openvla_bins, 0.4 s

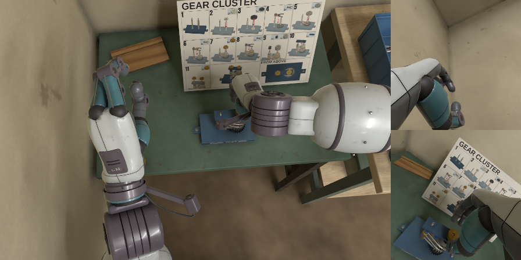R 127 -67 924, 2 33 94, -11 -94 33, 43, tips 21 23 154, 33 87 155, 9 87 155. L -106 -89 521, 2 -89 46, 28 45 85, 14, tips 24 -34 133, 26 -83 135, 9 -54 93. Camera 1849, -1 -33 -95

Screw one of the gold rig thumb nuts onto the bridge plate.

130 138 125 134 109 79 28 128 144 124 127 122 126 127 122 126 128 128 128 128 128 128 30 128 128 128 128 128 128 128 128 128
